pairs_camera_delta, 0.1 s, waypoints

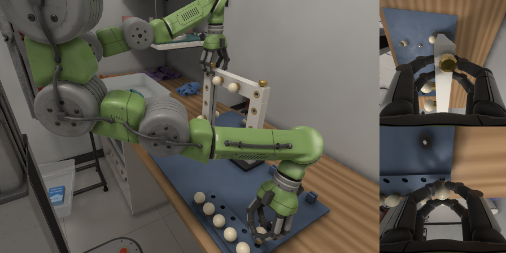R 184 272 607, -26 90 34, 52 43 -74, 4, tips 21 -9 145, 18 12 146, -18 4 143, -18 -7 143. L 101 -228 973, 2 86 52, 83 -31 47, 26, tips 19 23 144, 18 -19 143, -18 -19 143, -18 23 144. Base. Camera 1391, 2 -87 -50

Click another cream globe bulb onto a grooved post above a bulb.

R: position x=-1 y=-18 z=-1 rotation rx=-0.2 ry=+0.0 rz=+0.3 grip=-4 thumb thumb_x=-3 thumb_y=+20 thumb_z=-11 index index_x=+0 index_y=-31 index_z=-18 middle middle_x=+0 middle_y=-23 middle_z=-14 ring ring_x=+0 ring_y=+24 ring_z=-14 | L: position x=+0 y=+14 z=+8 rotation rx=-0.7 ry=-0.9 rz=+1.0 grip=-13 thumb thumb_x=+0 thumb_y=-39 thumb_z=-23 index index_x=+0 index_y=+47 index_z=-33 middle middle_x=+0 middle_y=+47 middle_z=-33 ring ring_x=+0 ring_y=-52 ring_z=-36 | base forward=+0 left=+0 turn_left=+0.0
